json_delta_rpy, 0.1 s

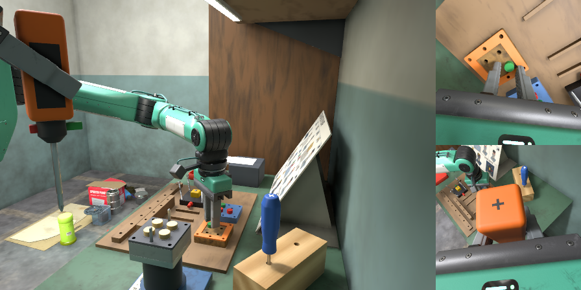R 537 -241 375, 59 52 -62, 66 -75 0, 42. L 671 73 45, 0 1 -100, -54 84 1, 24. Base. Camera 736 -549 387, -8 97 -24, 100 8 1

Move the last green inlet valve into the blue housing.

{"right": {"grip": 0.29}}
